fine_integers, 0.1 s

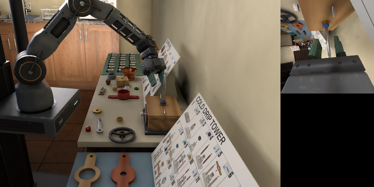R 560 128 171, 37 -61 -70, 85 53 -1, 38. Base. Camera 574 -840 547, -9 91 -41, 99 11 3
56032,12829,17106,11683,21061,-4955,3790,0,0,0

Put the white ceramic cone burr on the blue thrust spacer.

53182,17257,16898,9237,22007,-3939,5790,7,1,2
